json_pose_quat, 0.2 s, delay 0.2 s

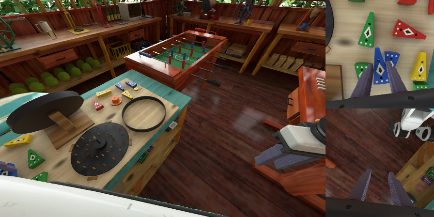R 299 -300 191, 0 0 -100, 0 100 0, 46. L 131 603 95, -1 1 -100, -95 31 1, 33. Base. Head 9 49. Camera 147 13 556, 65 11 -75, 16 -99 0
{"right": {"position": [0.299, -0.300, 0.191], "rotation": [0.000, 0.000, -1.000, 0.001], "gripper": 0.046}, "left": {"position": [0.131, 0.603, 0.095], "rotation": [0.001, -0.588, 0.809, 0.006], "gripper": 0.033}, "base": [0.000, 0.000, 0.000], "head": [0.164, 0.847]}

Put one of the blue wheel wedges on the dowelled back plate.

{"right": {"rotation": [0.000, 0.000, -1.000, 0.000]}, "left": {"position": [0.202, 0.531, 0.094], "rotation": [0.000, -0.684, 0.730, -0.001], "gripper": 0.000}}
